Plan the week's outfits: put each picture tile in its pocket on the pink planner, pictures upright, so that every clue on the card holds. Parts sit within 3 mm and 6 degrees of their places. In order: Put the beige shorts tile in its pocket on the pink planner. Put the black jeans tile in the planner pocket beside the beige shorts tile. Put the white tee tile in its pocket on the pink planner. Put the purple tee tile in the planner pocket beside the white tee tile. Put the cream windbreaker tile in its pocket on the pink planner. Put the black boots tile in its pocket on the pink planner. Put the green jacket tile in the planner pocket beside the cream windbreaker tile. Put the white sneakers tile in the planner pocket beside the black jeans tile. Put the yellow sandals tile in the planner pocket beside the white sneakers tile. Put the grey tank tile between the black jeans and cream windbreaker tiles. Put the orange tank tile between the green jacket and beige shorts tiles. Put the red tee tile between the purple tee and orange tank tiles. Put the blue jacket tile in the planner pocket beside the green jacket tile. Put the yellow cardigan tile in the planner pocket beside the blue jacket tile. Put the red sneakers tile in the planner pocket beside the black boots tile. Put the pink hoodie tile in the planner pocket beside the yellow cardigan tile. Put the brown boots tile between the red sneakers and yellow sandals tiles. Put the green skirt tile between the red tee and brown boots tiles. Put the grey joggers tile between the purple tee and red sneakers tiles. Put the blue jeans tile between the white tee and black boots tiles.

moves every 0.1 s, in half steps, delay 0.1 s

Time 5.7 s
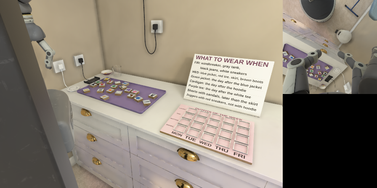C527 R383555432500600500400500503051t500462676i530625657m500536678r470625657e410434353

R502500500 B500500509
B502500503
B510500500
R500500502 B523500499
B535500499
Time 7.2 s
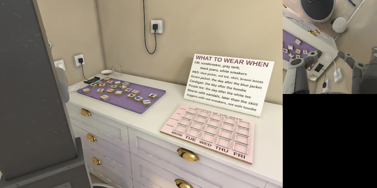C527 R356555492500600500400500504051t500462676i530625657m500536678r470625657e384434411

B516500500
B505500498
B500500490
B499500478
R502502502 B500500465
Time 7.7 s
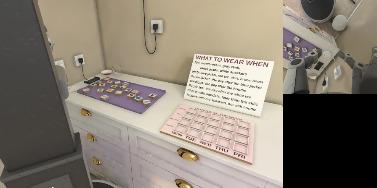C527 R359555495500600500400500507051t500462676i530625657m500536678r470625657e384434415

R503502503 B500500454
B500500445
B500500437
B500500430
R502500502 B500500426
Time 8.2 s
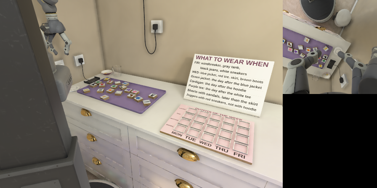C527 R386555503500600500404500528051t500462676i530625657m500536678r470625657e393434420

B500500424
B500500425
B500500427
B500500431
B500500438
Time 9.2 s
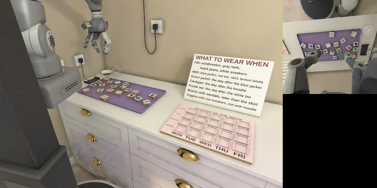C527 R443555501500600500425500566051t500462676i530625657m500536678r470625657e413434423

R496500501
hold
R500500500
hold
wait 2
R500502500
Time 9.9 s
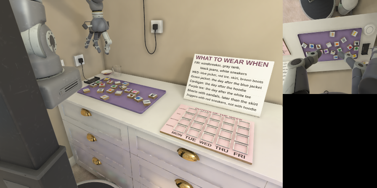C527 R442555501500600500425500567051t500462676i530625657m500536678r470625657e413434423

R500512500e500512500
R500526500e500526500
R500538500e500538500
R500548500e500542502
R500550500e499544504
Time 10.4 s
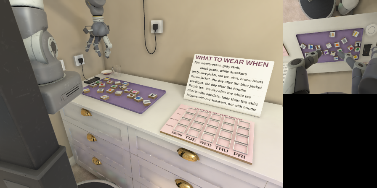C527 R442564501500600500425500567051t500462676i530625657m500536678r470625657e413441423

R500546500e500542502
R500542500e500540500
R500540500e500540500
R500538500e500540498
R500538500e500540498
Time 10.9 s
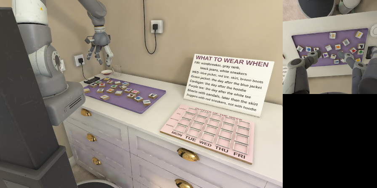C527 R442577501500600500425500567051t500462676i530625657m500536678r470625657e413453424

R502538500e500540498
R502540500e500540500
R500538500e500540500
R500536500e500538498
R500528500e499536494
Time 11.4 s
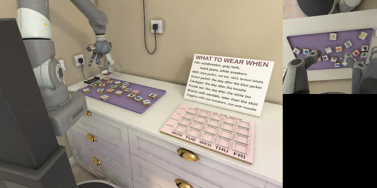C527 R442587501500600500425500567051t500462676i530625657m500536678r470625657e413464424

R500514500e500524492
hold
hold
hold
hold
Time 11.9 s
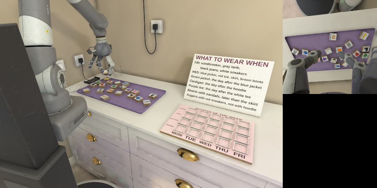C527 R442588501500600500425500567051t500462676i530625657m500536678r470625657e413467423

R498504498
R497518497
R492540498
R484576498502502502500
R476606497503502503500
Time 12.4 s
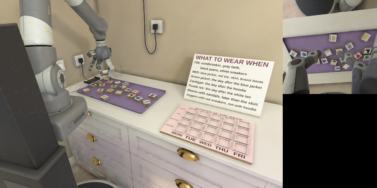C527 R440598501499600500426500567051t500462676i530625657m500536678r470625657e412468427

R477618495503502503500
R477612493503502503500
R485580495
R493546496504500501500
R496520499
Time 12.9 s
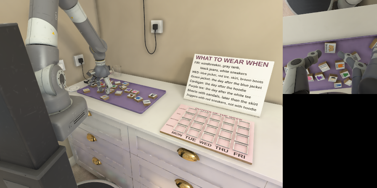C527 R435622499498600502427497568051t500462676i530625657m500536678r470625657e413476442

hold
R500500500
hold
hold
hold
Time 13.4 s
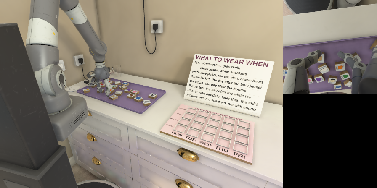C527 R435623499497600502427496568051t500462676i530625657m500536678r470625657e413476442

hold
R539498501
R576496501500502500500e528508510
R584502502e531512515
R567506503
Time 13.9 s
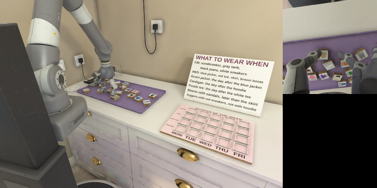C527 R449623500497600502427496568051t500462676i530625657m500536678r470625657e418477444

R537506500
hold
hold
hold
R500512500
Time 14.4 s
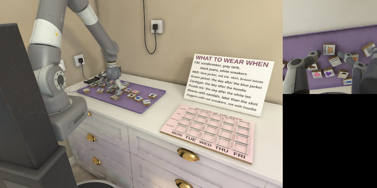C527 R452624500497600502427496568051t500462676i530625657m500536678r470625657e421478445

R500522500
R500526500
R500524498500498500500
R500518498
R500512500
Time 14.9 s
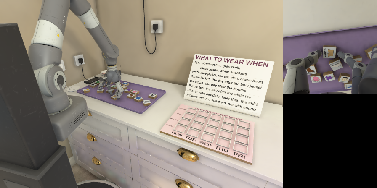C527 R452630500497600502427497568051t500462676i530625657m500536678r470625657e422481449

hold
hold
hold
Rt500505500m500495500
hold
Rt500505500m500495500
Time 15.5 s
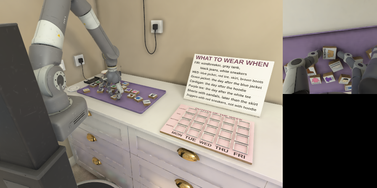C527 R452630500497600502427496568044t500465676i530625657m500532678r470625657e423481449

Rt500505500m500495500
Rt500500501m500499500
Rt500501500i500497503m500497499r500497503
R500496500i500495505r500495505
R500488500t500503499i500494505m500496499r500494505
R505476497500502500500i500496503r500496503
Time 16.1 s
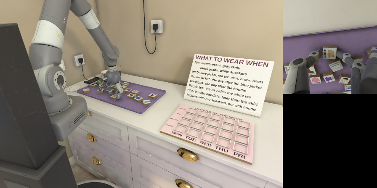C527 R452628500497600502427497568041t500466676i530619662m500530678r470619662e422481448

R514468491500504500500
R529466480500508500500i500497502r500497502
R547470465500512500500
R568474452500518500500
R588480436500526500500
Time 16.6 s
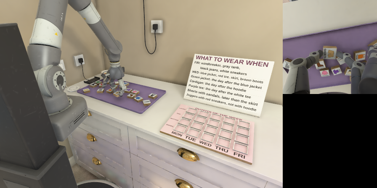C527 R463621492498600503434496575040t500467676i530616664m500530678r470616664e425476441

R600484428500530500500e530492478
R603490427500530500500
R600494428498528500500
R603498427498528500500
R603500427500528500500
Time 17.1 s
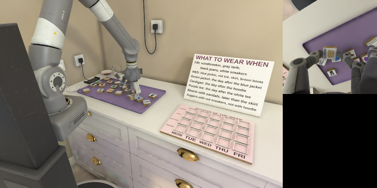C527 R491618472498600503457496590040t500467676i530616664m500530678r470616664e436475436

R603500427500528500500
R601500426498530500500
R603500427498530498500e549520503
R600500428500528498500e551524503
R600500428500528498500
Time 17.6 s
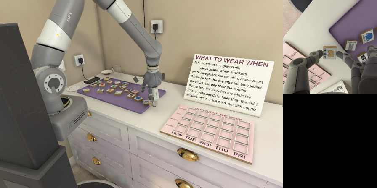C527 R519618452499600504483496599040t500467676i530616664m500530678r470616664e450480435

R601500426498528500500
R603500427498528500500
R602500429500528498500
R603498427500530498500
R601498426500530498500
